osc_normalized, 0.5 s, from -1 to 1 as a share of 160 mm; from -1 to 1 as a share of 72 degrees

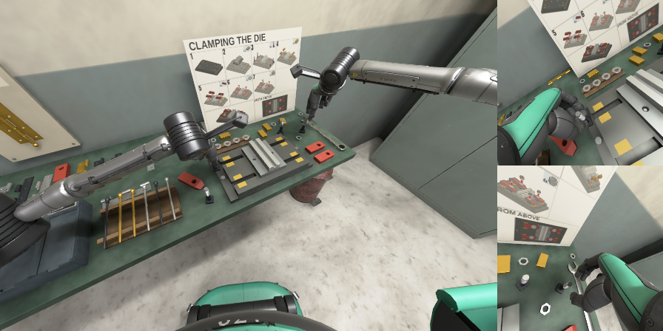R 661 -289 85, 0 0 -100, 95 -33 0, 30, tips 15 24 124, 23 69 125, 7 69 125, -10 40 66, -22 39 60. L 477 60 57, 5 -17 -98, -94 -34 1, 0, tips 16 -38 124, 23 -58 125, 6 -45 123, -10 -43 56, -22 -41 51. Base. Camera 144 -8 426, 64 -7 -76, -9 -100 1

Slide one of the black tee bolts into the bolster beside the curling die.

[0.000, 0.000, 0.000, 0.000, 0.000, 0.000, 0.38, 0.000, 0.000, 0.000, 0.000, 0.000, 0.000, 0.000, 0.000, 0.000, 0.000, 0.000, 0.000, 0.000, 0.000, 0.000, 0.013, -0.029, 0.023, 0.006, 0.000, 0.048, 1.00, -0.009, 0.000, 0.006, 0.003, 0.000, 0.006, 0.000, 0.000, 0.000, 0.000, 0.000, 0.000, 0.000, 0.000, 0.000, 0.000, 0.000, 0.000]
